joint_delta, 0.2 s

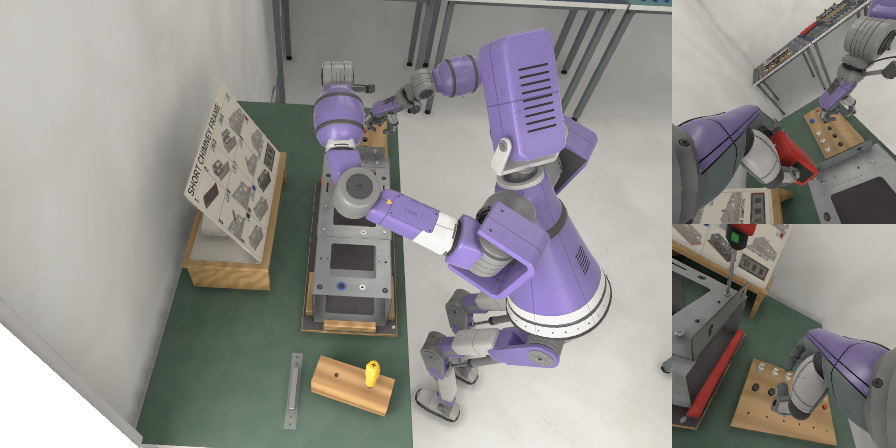R joints 130 61 -106 107 75 -48 36, 559 -211 150, -1 6 -100, 95 32 1, 11, tips 18 29 106, 18 65 108, 6 43 74, -10 40 66. L joints 130 20 -74 71 95 -74 -1, 599 -18 341, 2 -1 -100, -59 81 -2, 35, tips 18 -21 124, 23 -73 125, 5 -70 125, -10 -43 55. Torso joints 404. Base. Camera 29 902 1211, 32 -53 -78, -83 -55 3

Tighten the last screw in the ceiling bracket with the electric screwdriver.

R500500500500500500500499t500500500i500500499m500500500r500500499 L501501499503497501507485t497459484i498522494m500517494r500500500 B500500500
